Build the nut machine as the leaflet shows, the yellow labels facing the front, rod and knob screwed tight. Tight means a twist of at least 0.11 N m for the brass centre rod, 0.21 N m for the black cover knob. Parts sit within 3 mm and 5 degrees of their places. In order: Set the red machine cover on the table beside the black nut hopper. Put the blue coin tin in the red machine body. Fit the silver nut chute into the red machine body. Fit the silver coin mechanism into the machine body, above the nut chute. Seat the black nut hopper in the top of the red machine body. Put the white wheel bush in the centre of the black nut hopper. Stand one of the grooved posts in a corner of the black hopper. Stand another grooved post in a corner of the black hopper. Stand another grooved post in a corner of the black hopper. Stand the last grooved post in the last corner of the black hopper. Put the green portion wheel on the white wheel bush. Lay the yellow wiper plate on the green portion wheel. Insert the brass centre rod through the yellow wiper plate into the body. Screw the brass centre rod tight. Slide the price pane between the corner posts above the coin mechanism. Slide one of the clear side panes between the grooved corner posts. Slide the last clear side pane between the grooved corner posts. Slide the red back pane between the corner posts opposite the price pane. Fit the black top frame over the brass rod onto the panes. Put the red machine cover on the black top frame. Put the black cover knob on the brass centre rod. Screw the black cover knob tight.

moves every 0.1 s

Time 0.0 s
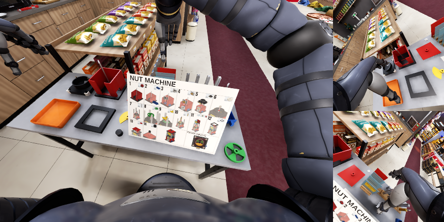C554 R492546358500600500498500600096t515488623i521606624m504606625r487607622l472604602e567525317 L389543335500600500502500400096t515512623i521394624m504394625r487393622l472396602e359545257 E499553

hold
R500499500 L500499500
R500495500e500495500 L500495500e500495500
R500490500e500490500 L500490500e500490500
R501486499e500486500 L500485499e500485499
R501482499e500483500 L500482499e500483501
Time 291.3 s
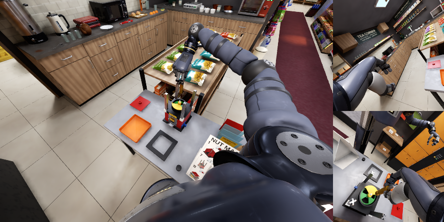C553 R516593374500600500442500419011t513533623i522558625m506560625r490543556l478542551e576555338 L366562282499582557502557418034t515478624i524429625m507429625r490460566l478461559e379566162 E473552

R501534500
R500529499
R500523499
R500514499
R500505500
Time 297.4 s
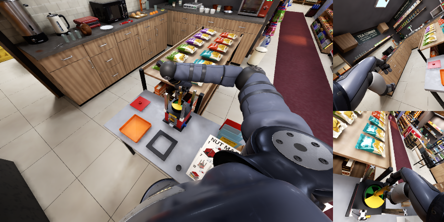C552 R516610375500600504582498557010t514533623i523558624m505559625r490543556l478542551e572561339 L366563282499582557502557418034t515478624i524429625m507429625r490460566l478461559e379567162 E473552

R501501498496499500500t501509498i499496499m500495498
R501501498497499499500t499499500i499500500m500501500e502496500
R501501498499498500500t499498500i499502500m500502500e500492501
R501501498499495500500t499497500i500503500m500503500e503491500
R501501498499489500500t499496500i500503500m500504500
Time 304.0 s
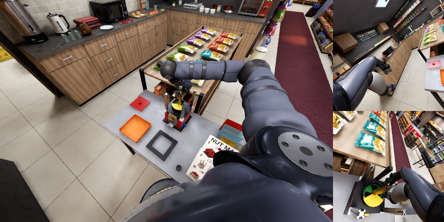C553 R516611374500600500582500557012t514532624i525560626m506558625r490543556l478542551e572555339 L366563282499582557502557418034t515478624i524429625m507429625r490460566l478461559e379566162 E473552

R500499500500499500500t500499500i499502500m500502500e499492501
R500499500t500498500i500503500m500503500e501493500
R500499500500496500500t500497500i500503500m500504500e503496499
R500500500499492500500t501494500i500507500m500507500r500499502l500499502e506497498
R501501500499478500500t501495500m500507501r500498506l500499503
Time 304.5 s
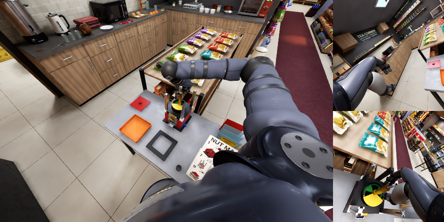C552 R516611374500600500576500566024t514527624i524567626m506566625r490542557l478541552e574553339 L366563282499582557502557418034t515478624i524429625m507429625r490460566l478461559e379567162 E473552

R501500500500461500500t501497500i500503500m500504501r500499504l501497504
R501499499500450500500r501497504l501499505
R501499499500447501500r501498504
R501500499500447501500l500500503
R500500500500447501500r500500502
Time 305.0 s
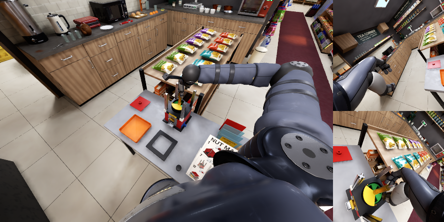C552 R516611374501600499502501600028t515525624i524568626m506568626r491539564l478539558e593551328 L366563282499582557502557418034t515478624i524429625m507429625r490460566l478461559e379567162 E473552

R500500500501450501500r499500502l500500501
R500500500501456501500l501500501
R501500500500459501500r500501501
R500500501500462501500r500501501
R500499502500464501500e501496500
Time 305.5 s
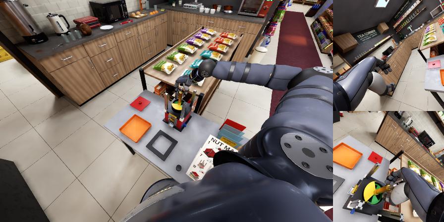C552 R516611374501600500422501563028t515525624i524568626m506568626r490540566l479539559e603551319 L366563282499582557502557418034t515478624i524429625m507429625r490460566l478461559e379567162 E473552

R500499501500465500500
R500499501500464500500
R500500500500462501500
R500500500500459501500e484500516
R500500500500454500500
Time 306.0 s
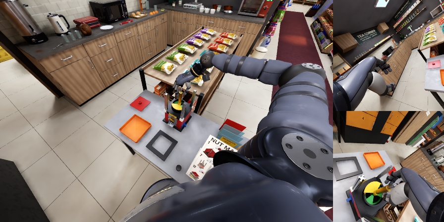C552 R516611374500600500400500495028t515525624i524568626m506568626r490540566l479539559e598550324 L366563282499582557502557418034t515478624i524429625m507429625r490460566l478461559e379567162 E473552

R499499501500449500500
R499500500499447500500
R499501500499447500500
R500501499500447499500e455502524
R500500499500452499500
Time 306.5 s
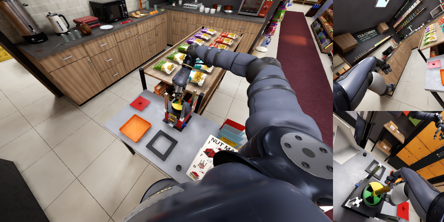C553 R516610374499600500449500414028t515525624i524568626m506568626r490540566l479539559e578552337 L366562282499582557502557418034t515478624i524429625m507429625r490460566l478461559e379566162 E473552

R500499500500465499500
R500500500500479499500
hold
R501500500500498499500
R501500500
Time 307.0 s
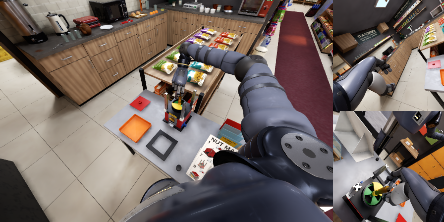C552 R516610374500600499473499404028t515525624i524568626m506568626r490540566l479539559e569552341 L366562282499582557502557418034t515478624i524429625m507429625r490460566l478461559e379566162 E473552

hold
hold
R500500500500501500500t500503500i500495500m500497500
R500500500500503500500t500511500i500493500m500494500
R501500500500505500500i500493499e504496498
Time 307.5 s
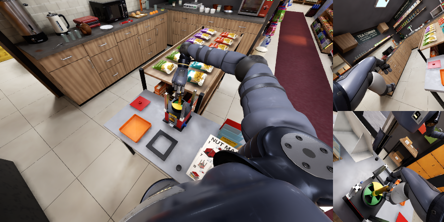C553 R516610374500600500470500405018t515530625i524563626m506564626r490540566l479539559e569553341 L366562282499582557502557418034t515478624i524429625m507429625r490460566l478461559e379567162 E473552

R501500500500510500500t500505500i499493500m500494500 Le501498499
R500500499501527500500t501501499i499497499e524500491
R500500498501544500500t502510497i499495498m500496498r500500499l500500499
R501499499500552500500t503523492i498491496m500492495r500500497l500500498e545496478
R501499500500553501500t505533486i498486495m499488493l500500497
